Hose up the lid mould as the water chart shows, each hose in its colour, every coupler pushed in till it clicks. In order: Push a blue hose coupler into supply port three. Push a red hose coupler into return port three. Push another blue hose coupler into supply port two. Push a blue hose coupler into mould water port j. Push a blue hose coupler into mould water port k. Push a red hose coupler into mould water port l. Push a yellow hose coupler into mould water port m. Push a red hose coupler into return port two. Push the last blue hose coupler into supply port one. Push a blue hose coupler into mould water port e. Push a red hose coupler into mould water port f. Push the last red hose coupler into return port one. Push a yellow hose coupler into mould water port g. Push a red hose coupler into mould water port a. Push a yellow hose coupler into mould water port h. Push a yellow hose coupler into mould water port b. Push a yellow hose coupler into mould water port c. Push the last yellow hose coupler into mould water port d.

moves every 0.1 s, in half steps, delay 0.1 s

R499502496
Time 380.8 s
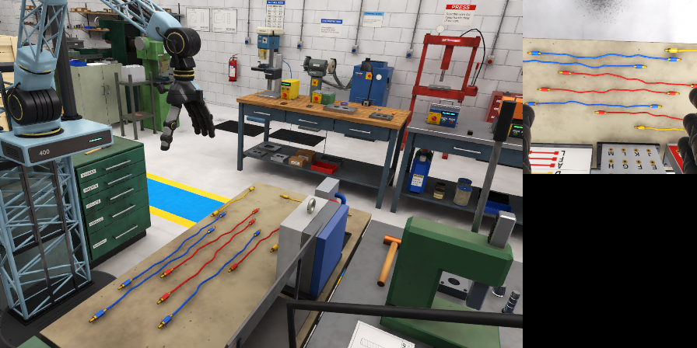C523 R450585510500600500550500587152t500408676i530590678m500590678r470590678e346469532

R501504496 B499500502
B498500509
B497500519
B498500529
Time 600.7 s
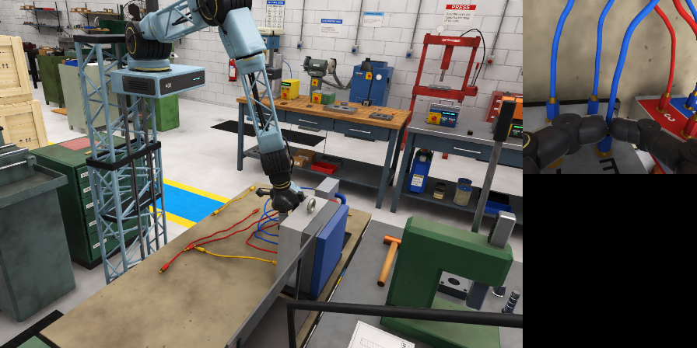C523 R541660507529593521537469587001t500485659i530606671m500509661r470598675e479488504

Rt500491500i500517487m500512500
Rt500493499
Rt500497499i500508493m500505501r500505496
Rr500503497
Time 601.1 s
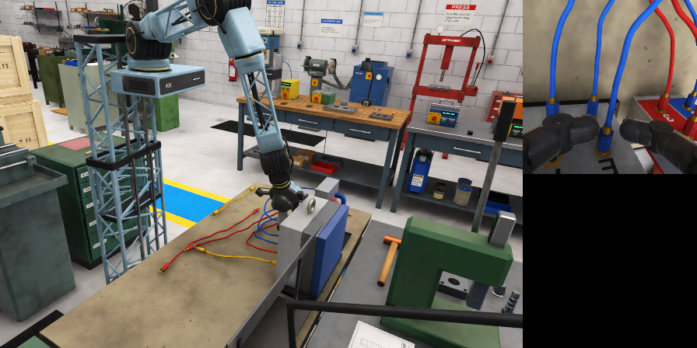C523 R541660508529593521537469588020t500477658i530622659m500520660r470622659e479488504

R498496502i500502498
R488474506
R478450516498496500500
R464444535496484499500i500502498
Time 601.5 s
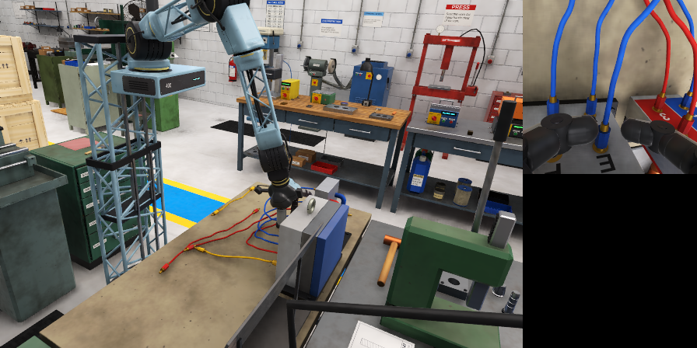C523 R540656508529593521537469588020t500477658i530623659m500521660r470625657e478486504

R456452552494472499500
R455470555494466499500
R457484556494464499500
R461492557495464497500
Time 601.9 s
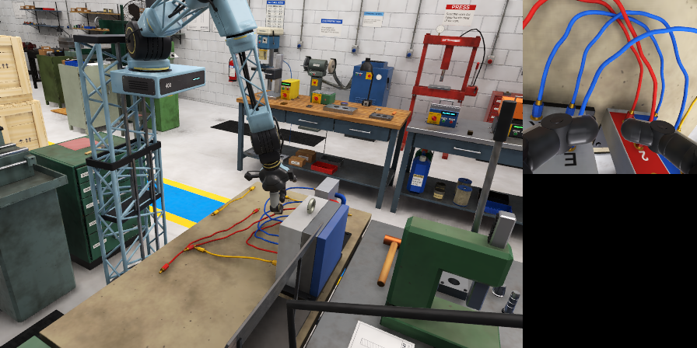C523 R530648519526594522517473595020t500477658i530623659m500521660r470625657e473474505

R463494555495464497500e502484511
R464496553495462497500e507488514
R466498552495464497500e504492509
R467500548495464495500e502496502
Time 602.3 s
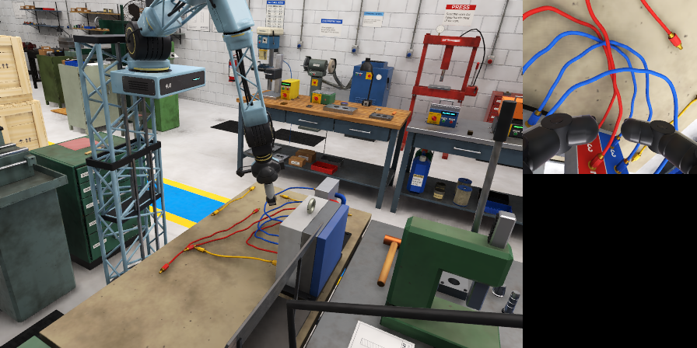C523 R522647531522595524489478597020t500477658i530623659m500521660r470625657e472471506

R467500546495464495500e500498500
R469500548495464495500e498502498
R468502550495464495500e497504495
R467504548497464493500e497510493
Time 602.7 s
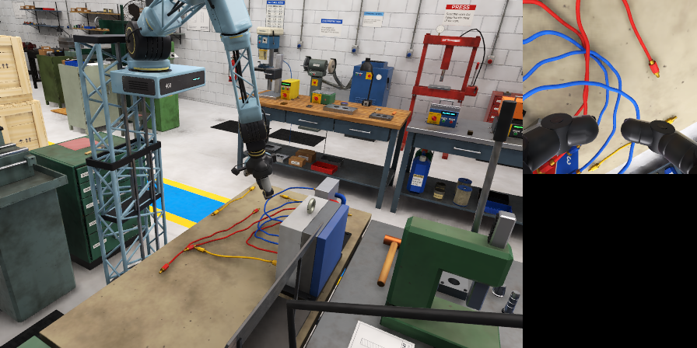C523 R515647542519595525462484591020t500477658i530623659m500521660r470625657e471471506

R467506548497464493500
R466510550497464493500
R468516550498464491500
R471524549500464492500e495542476
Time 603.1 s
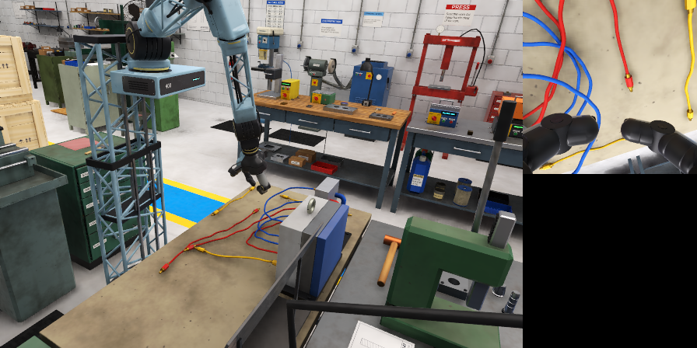C523 R508649553516595527438488577020t500477658i530623659m500521660r470625657e471474504

R473536545500464492500e501554476
R482554537500466492500e509570477
R490568525499466494500e516580483
R497570514501474494500e515578487
